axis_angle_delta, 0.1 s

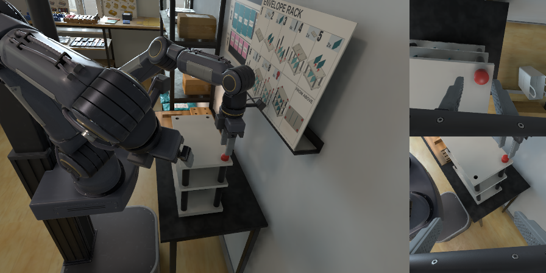R 262 -374 445, 27 52 -81, 89 -46 0, 110. L 469 -203 315, 0 0 -100, 1 -100 0, 42. Base. Camera 250 -751 772, 21 78 -59, 98 -19 9

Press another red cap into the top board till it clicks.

right position: 0.0 0.0 0.0
left position: 0.2 3.0 0.8; rotation: 0.73 0.37 0.57 0.1
base: 0.0 0.0 0.0
